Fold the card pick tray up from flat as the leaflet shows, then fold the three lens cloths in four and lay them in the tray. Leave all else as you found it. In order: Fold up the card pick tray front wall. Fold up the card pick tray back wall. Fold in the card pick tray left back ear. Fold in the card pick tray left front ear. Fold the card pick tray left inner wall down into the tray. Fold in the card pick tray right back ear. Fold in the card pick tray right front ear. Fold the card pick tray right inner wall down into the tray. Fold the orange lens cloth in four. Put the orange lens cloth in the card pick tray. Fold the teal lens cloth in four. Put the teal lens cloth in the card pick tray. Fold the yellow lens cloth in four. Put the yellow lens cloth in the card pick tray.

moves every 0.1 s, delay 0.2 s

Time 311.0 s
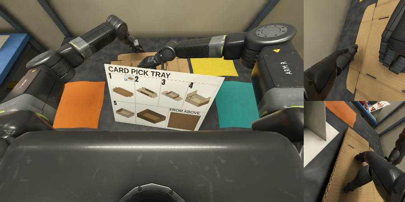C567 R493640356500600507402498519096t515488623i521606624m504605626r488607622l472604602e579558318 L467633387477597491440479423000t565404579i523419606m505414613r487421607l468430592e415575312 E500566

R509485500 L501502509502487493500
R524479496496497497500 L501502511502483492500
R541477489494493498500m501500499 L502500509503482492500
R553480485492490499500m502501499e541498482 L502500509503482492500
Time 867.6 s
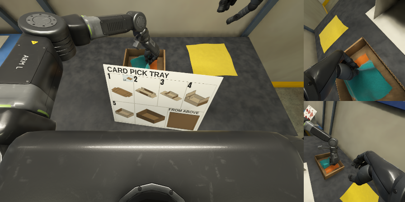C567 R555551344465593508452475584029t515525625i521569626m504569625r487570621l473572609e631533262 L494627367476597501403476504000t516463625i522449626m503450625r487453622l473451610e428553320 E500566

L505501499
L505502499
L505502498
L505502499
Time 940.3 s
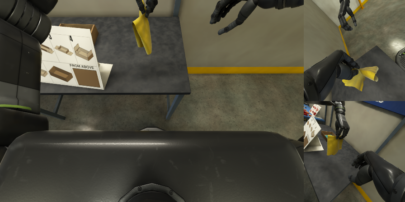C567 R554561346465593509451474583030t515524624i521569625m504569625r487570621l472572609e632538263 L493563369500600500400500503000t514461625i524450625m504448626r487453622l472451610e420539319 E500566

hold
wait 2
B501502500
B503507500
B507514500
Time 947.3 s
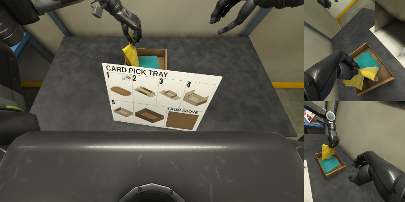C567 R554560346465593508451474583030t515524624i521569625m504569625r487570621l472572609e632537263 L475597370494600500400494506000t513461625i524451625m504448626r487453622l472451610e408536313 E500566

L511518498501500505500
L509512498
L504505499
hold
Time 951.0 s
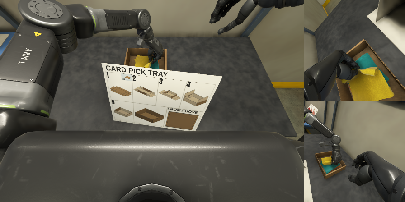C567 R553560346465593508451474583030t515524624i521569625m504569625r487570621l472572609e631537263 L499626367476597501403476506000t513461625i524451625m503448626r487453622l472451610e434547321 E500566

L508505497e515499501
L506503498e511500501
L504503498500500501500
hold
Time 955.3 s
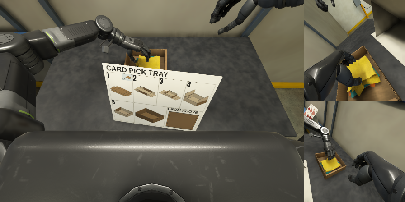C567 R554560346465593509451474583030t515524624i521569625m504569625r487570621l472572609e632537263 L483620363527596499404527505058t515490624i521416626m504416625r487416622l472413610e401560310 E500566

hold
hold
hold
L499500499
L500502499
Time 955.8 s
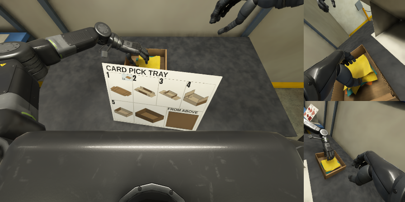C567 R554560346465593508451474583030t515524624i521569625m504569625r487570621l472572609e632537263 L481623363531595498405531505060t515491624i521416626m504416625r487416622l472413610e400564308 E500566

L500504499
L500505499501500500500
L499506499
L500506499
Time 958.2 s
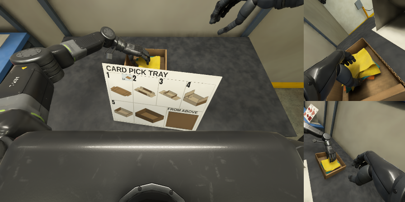C567 R554561346465593508451474583030t515524624i521569625m504569625r487570621l472572609e632538263 L483632369531595498405531505060t515491624i521416626m504416625r487416622l472413610e408571311 E500566

L499499506
L499499506
L499499506
L500499505
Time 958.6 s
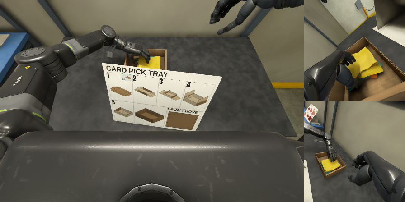C567 R554561346465593508451474583030t515524624i521569625m504569625r487570621l472572609e632538263 L482632371531595499405531505060t515491624i521416626m504416625r487416622l472413610e410571312 E500566

hold
hold
hold
L498499500
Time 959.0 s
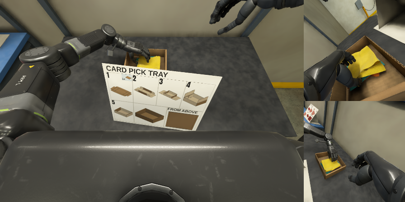C567 R554561346465593508451474583030t515524624i521569625m504569625r487570621l472572609e632538263 L483632373531595499405531505060t515491624i521416626m504416625r487416622l472413610e413572312 E500566

L498499502
L499499504500500499500
L499499505
L499500506
L499500506
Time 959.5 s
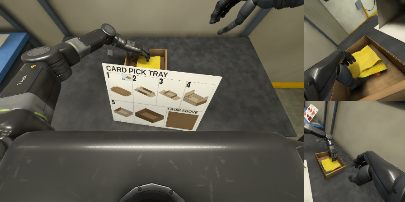C567 R554561346465593508451474583030t515524624i521569625m504569625r487570621l472572609e632538263 L482632374531595499405531505060t515491624i521416626m504416625r487416622l472413610e414572313 E500566

L499500506
L499499505
L498499506
L499498506
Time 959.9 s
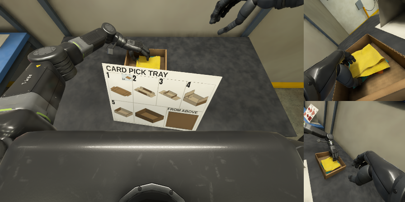C567 R554561346465593508451474583030t515524624i521569625m504569625r487570621l472572609e632538263 L482632377531595498405531505060t515491624i521416626m504416625r487416622l472413610e418572314 E500566

L499498506
L499499505
L499499505
L499499505
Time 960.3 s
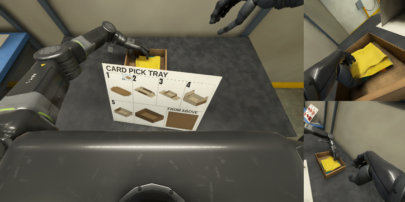C567 R553561346465593508451474583030t515524624i521569625m504569625r487570621l472572609e632538263 L482632380531595498405531505060t515491624i521416626m504416625r487416622l472413610e421572315 E500566

L498498505
hold
hold
hold
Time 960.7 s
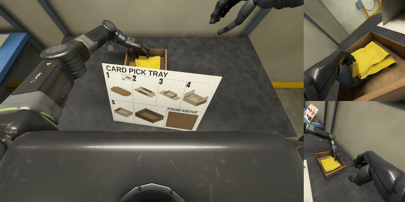C567 R553561346465593508451474583030t515524624i521569625m504569625r487570621l472572609e632538263 L482632382531595498405531505060t515491624i521416626m504416625r487416622l472413610e426572316 E500566

L497494499
L494488498
L492482492500500501500
L492481482
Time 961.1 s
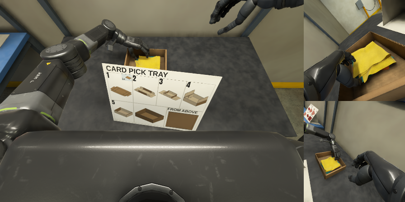C567 R553561346465593508451474583030t515524624i521569625m504569625r487570621l472572609e632537263 L481631382531595498405531505060t515491624i521416626m504416625r487416622l472413610e426572316 E500566

L494485472
L497491467
L499496475
hold
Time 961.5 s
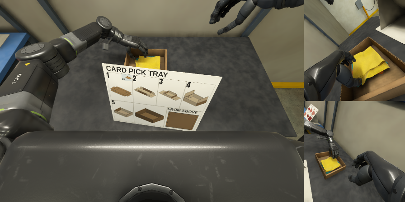C567 R553561346465593508451474583030t515524624i521569625m504569625r487570621l472572609e632538263 L479625375530595499405530505060t515491624i521416626m504416625r487416622l472413610e413569313 E500566

hold
hold
hold
L500500500
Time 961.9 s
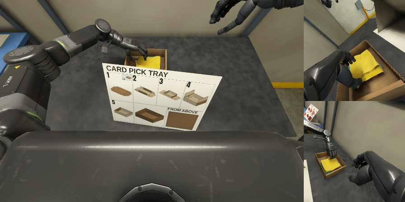C567 R554561346465593508451474583030t515524624i521569625m504569625r487570621l472572609e632538263 L479625371530595498405530505060t515491624i521416626m504416625r487416622l472413610e406569310 E500566

L500501501500500499500
L501503503
L501504504
L502504504
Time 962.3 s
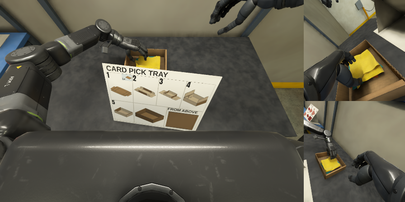C567 R554561346465593508451474583030t515524624i521569625m504569625r487570621l472572609e632538263 L479625371531595498405531505060t515491624i521416626m504416625r487416622l472413610e407569311 E500566

L501503504
L501503503
L501503503
L501503503
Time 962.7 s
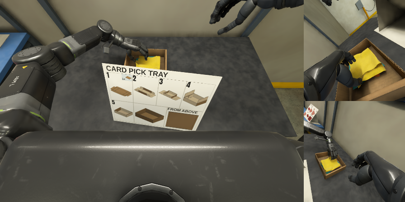C567 R554561346465593508451474583030t515524624i521569625m504569625r487570621l472572609e632538263 L480627373531595498405531505060t515491624i521416626m504416625r487416622l472413610e410571311 E500566

L501503504
L501504503
L501504502
L501504501
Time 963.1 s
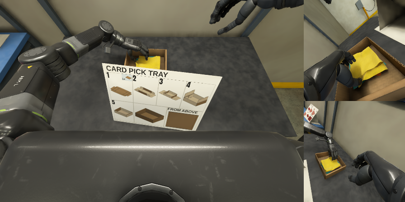C567 R554561346465593508451474583030t515524624i521569625m504569625r487570621l472572609e632538263 L481629375531595498405531505060t515491624i521416626m504416625r487416622l472413610e413571312 E500566

L502504502
L502505502
L501504501
L500505500
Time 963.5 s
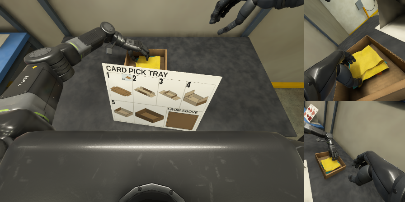C567 R554561346465593508451474583030t515524624i521569625m504569625r487570621l472572609e632538263 L482631376531595498405531505060t515491624i521416626m504416625r487416622l472413610e415573313 E500566

L500505500
L500506499
L499504501
L499501503
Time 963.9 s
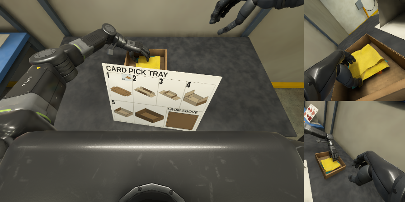C567 R554561346465593508451474583030t515524624i521569625m504569625r487570621l472572609e632538263 L482633376531595498405531505060t515491624i521416626m504416625r487416622l472413610e417574313 E500566

L500499505
L500498506
L500499506
L499499505
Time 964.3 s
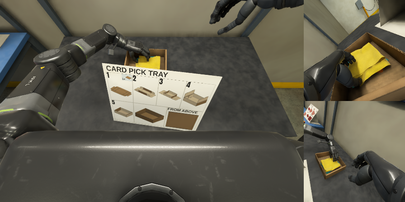C567 R554561346465593508451474583030t515524624i521569625m504569625r487570621l472572609e632538263 L483634378531595498405531505060t515491624i521416626m504416625r487416622l472413610e420575314 E500566

hold
hold
hold
L498493499
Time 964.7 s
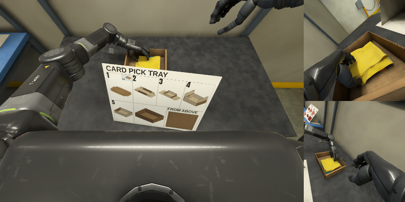C567 R553561346465593508451474583030t515524624i521569625m504569625r487570621l472572609e632538263 L482634379531595498405531505060t515491624i521416626m504416625r487416622l472413610e423574315 E500566

L496486499
L496476496
L498468493e476483498
L504462488500500504500
L510462483501500507500
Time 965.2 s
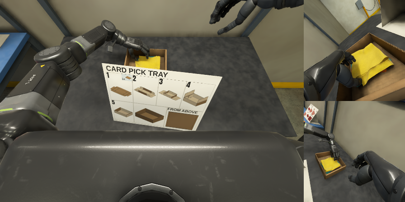C567 R553561346465593508451474583030t515524624i521569625m504569625r487570621l472572609e632537263 L482630379531595498405531505060t515491624i521416626m504416625r487416622l472413610e420573315 E500566

L514463480501500510500
L515464481501500510500
L518464485500499510500e500465505
L521465489500498510500
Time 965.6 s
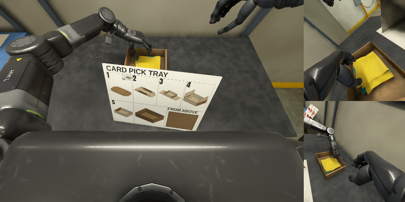C567 R554560346465593508451474583030t515524624i521569625m504569625r487570621l472572609e632538263 L485616374523597499403523505060t515491624i521416626m504416625r487416622l472413610e411563314 E500566

L524465492500497510500
L522469493500496510500
L515478494
hold
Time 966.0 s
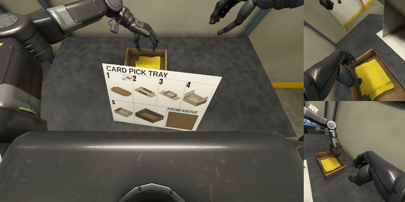C567 R554561346465593508451474583030t515524624i521569625m504569625r487570621l472572609e632538263 L492603370509600500400509503060t515491624i521416626m504416625r487416622l472413610e412550316 E500566

hold
hold
hold
R501496497t500494500i500506500m500506500r500506500l500506500 L496484494499496499500t500503500i500497500m500497500r500497500l500497499
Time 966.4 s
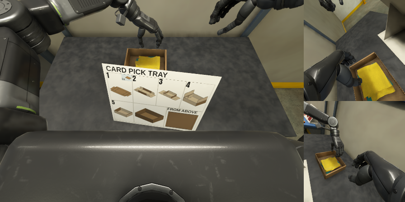C567 R553561346465593508451474583030t515524624i521569625m504569625r487570621l472572609e632538263 L496598368504600500400504501060t515491624i521416626m504416625r487416622l472413610e415545317 E500566

R504494495t500488500i500512500m500512500r500511500l500512500 L492470488499492498500e480480491
R504492493t500484500i500516500m500516500r501514500l500516500 L488460484499490496500e474475488
R504492493t500484500i500516500m500515500r500515500l501512499 L487461482498490496500
R504492494m500510500 L488460483497490496500
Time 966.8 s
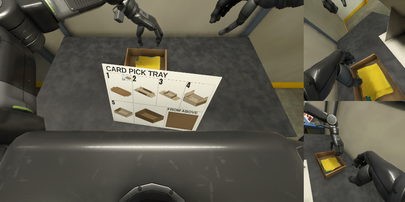C567 R554560345465593509451474583040t515519624i521574625m504575625r487576622l472578610e632538262 L495593366505600499400505496064t515493624i521414626m504414625r487413622l472411609e411542316 E500566

R505493495r500506500l500504499 L488461483497490496500t500502500i500497500m500497500r500497500l500498500
R505493495 L487464482498489496500t500503500r500496500
R504492494 L484467479498488495500i500497500m500497500e472480477
R504492494 L482468477498487495500e471480474
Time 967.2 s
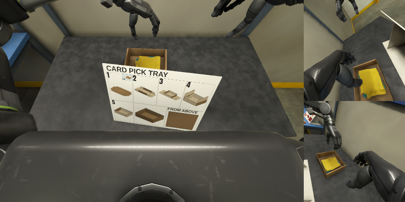C567 R556557344465593509451474583071t515504625i521590625m504590625r487590622l474588610e633538261 L491578360510599498402510482066t515494624i521413626m504412625r487412622l472409608e402533310 E500566

R504492494500501500500 L480469477498486494500
R504492494 L481469477498486494500
R504493494 L481470478498487495500
R504493494 L482474478498487495500
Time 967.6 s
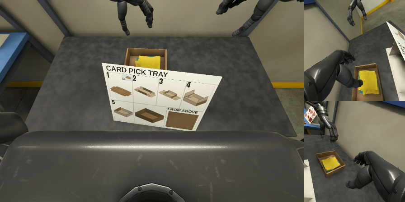C567 R558555342465593509451474583072t515503624i521590625m504590625r488591622l473591609e633538259 L485566352517598498408516465071t515496624i521410626m504410625r487409622l472408608e391526301 E500566

R505493494 L482479479499486494500
R505492495 L482483479499485493500
R504492495 L483484481500486494500
L488489487500491496500
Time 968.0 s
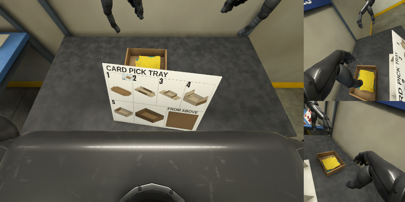C567 R560552340465593509452474584072t515503624i521590625m504590625r488591622l473591609e634539257 L478556344525597500417521449071t515496624i521410626m504410625r487409622l472408608e381523290 E500566

R501498498
hold
hold
hold
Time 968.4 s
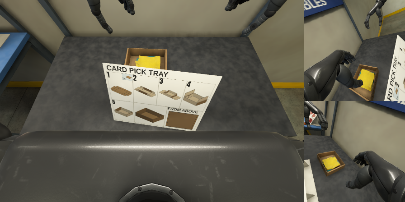C567 R562550339465593509452474584072t515503624i521590625m504590625r488591622l473591609e634539256 L474552340531595504426526438071t515496624i521410626m504410625r487409622l472408608e376523282 E500566

R499499500
hold
R499499501
hold
hold
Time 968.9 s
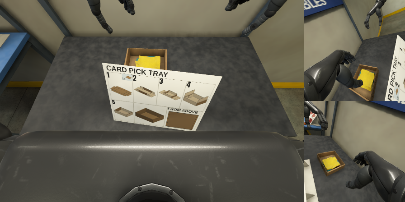C567 R562551339465593509452474584072t515503624i521590625m504590625r488591622l473591609e634539256 L474552339530595503426526438071t515496624i521410626m504410625r487409622l472408608e376523282 E500566

hold
hold
hold
hold
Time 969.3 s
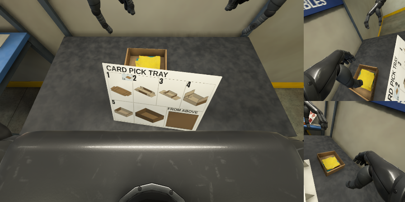C567 R562551339465593509452474584072t515503624i521590625m504590625r488591622l473591609e634539256 L474552339530595503426526438071t515496624i521410626m504410625r487409622l472408608e376523282 E500566

hold
hold
hold
hold
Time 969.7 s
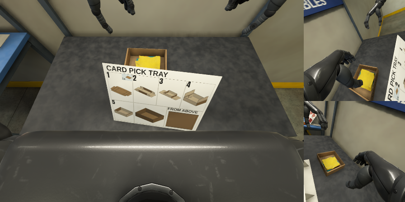C567 R562551339465593509452474584072t515503624i521590625m504590625r488591622l473591609e634539256 L474552340530595503426526438071t515496624i521410626m504410625r487409622l472408608e376523282 E500566

done
